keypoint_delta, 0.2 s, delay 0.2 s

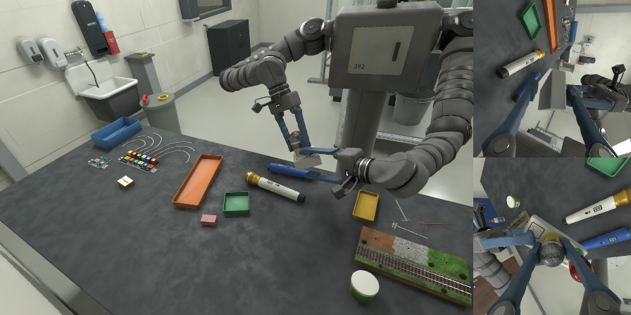R 147 460 652, 28 85 -44, -55 52 66, 41. L 164 480 585, -59 37 72, -20 -93 31, 61. Camera 661, -7 60 80, 99 11 0

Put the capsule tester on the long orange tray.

R423506511477525523488504518 L546471460498494501500503498
